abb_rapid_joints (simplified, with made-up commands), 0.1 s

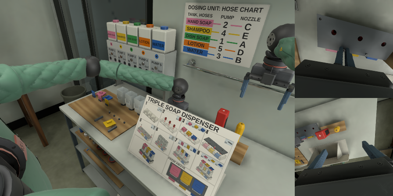R joints 99 57 -87 95 -85 100 -142, 813 -404 351, 0 0 -100, 0 -100 0, 110. L joints 81 19 -93 83 81 -83 65, 843 -50 59, 0 0 -100, 1 -100 0, 8. Torso joints 615. Base. Camera 163 -458 669, 62 58 -52, 68 -73 0
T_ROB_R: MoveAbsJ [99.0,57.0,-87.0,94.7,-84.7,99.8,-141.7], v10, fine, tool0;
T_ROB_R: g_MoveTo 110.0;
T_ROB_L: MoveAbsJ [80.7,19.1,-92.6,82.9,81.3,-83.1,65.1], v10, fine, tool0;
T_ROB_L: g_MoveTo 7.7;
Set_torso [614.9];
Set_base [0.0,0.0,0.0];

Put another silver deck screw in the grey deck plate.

T_ROB_L: g_MoveTo 18.7;
